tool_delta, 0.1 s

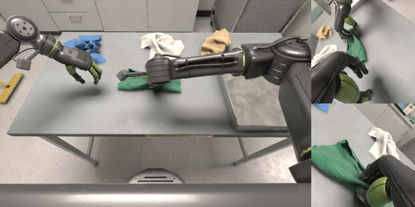R -16 477 393, -1 100 6, -10 -6 99, 5, tips 17 38 120, 20 54 122, 4 62 123, -13 67 120, -28 63 110. L -251 437 375, 1 100 0, -100 1 -9, 33, tips 15 -23 124, 24 -71 125, 6 -71 125, -10 -40 66, -22 -40 59. Base. Head 0 58. Camera 1325, 0 85 53, 100 0 0

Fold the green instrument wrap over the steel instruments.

R500500491497500500495t501512496i500490497m500494499r500499500l500495500 L500500500500500500499t500501500i500500500m500501500r500500500l500500499 B500500500
